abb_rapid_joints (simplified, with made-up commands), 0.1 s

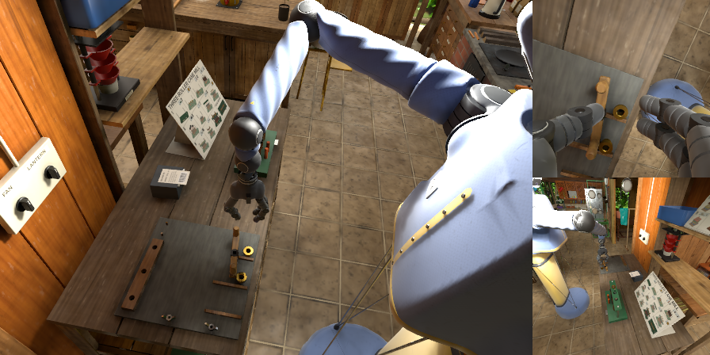R joints 96 32 -116 119 -68 -5 -30, 613 -120 168, -2 -1 -100, -91 -42 2, 40, tips 0 -32 176, 15 31 178, -15 31 178. Torso joints 902. Base. Camera 396 560 1116, 16 -67 -73, -95 -31 7
MoveAbsJ [96.3,31.8,-116.1,118.7,-68.1,-5.2,-30.1], v10, fine, tool0;
g_MoveTo 40.3;
Set_thumb [0.0,-32.2,176.2];
Set_index [15.2,30.7,178.1];
Set_middle [-15.2,30.5,178.2];
Set_torso [902.2];
Set_base [0.0,0.0,0.0];

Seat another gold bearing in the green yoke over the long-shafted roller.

MoveAbsJ [95.0,26.6,-114.9,118.4,-68.2,-5.9,-28.7], v400, fine, tool0;
Set_thumb [0.0,-32.3,176.2];
Set_index [15.2,30.9,178.0];
Set_middle [-15.2,30.6,178.2];
Set_torso [898.8];
